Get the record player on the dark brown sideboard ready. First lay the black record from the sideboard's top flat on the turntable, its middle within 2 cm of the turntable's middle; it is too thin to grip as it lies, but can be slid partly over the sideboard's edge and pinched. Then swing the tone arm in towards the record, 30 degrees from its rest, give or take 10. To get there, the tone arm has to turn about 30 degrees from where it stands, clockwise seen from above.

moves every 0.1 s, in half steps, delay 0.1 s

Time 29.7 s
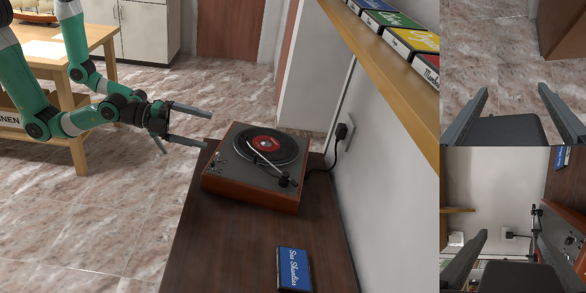C535 R502606419597509479491600502080e386623444 L461705537548588494487500401080e376626548

done
